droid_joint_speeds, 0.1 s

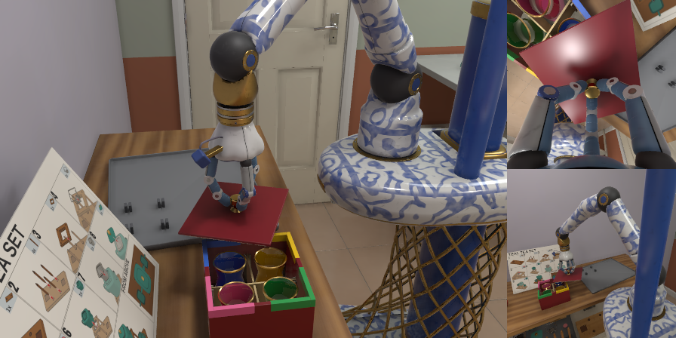R joints -30 28 6 97 -4 56 110, 447 270 161, 0 -1 -100, 30 -95 0, 17, tips 0 -16 146, 16 8 146, -13 8 145. Torso joints 584. Base. Camera 513 977 584, -12 -88 -46, -99 13 0

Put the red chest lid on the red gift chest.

[-0.26, 0.34, 0.22, -0.52, -0.17, 0.21, -0.42, 0.99, 0.000, 0.000, 0.000, 0.000, 0.000, 0.000, 0.000, 0.000, 0.000, 0.000, 0.000, 0.000, 0.00]
